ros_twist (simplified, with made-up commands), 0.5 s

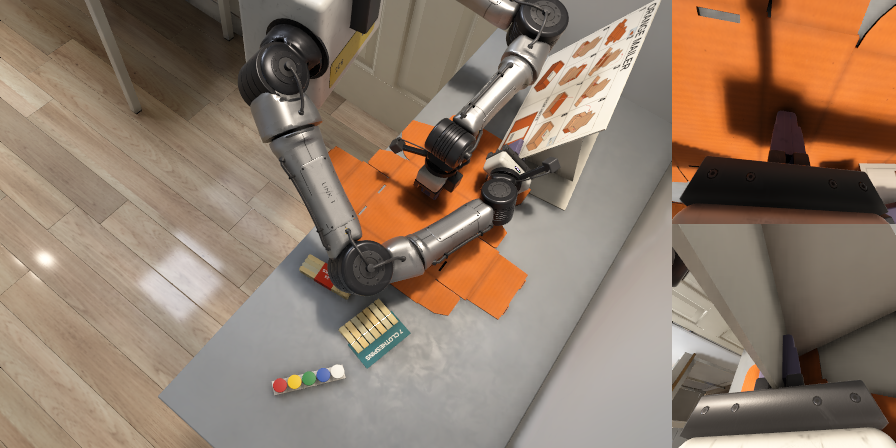R 490 38 924, -5 99 -15, 87 -3 -50, 3. L 364 -128 879, 0 0 -100, 20 98 0, 0. Base. Camera 428 -807 1893, -18 44 -88, 88 47 6

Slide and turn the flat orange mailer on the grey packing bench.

right_twist: {linear: {x: 0.000, y: 0.000, z: 0.000}, angular: {x: 0.00, y: 0.00, z: 0.00}}
right_gripper: {position: 0.000}
left_twist: {linear: {x: -0.005, y: 0.001, z: -0.026}, angular: {x: 0.00, y: 0.00, z: 0.00}}
left_gripper: {position: 0.000}
cmd_vel: {linear: {x: 0.000, y: 0.000}, angular: {z: 0.000}}
